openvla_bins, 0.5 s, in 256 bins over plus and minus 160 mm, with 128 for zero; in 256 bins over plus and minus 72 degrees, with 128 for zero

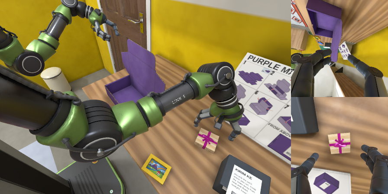R 259 123 513, 3 70 71, -83 -38 40, 107, tips 0 -62 146, 12 62 147, -12 61 147. L -171 -319 698, 66 75 2, 63 -57 53, 40, tips 0 29 146, 12 -28 147, -12 -28 147. Base. Camera 1371, -3 -70 -71

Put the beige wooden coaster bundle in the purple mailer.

128 161 160 128 128 128 216 128 128 128 128 128 128 128 128 128 128 128 128 128 128 128 81 128 128 128 128 128 128 128 128 128 128 128 128
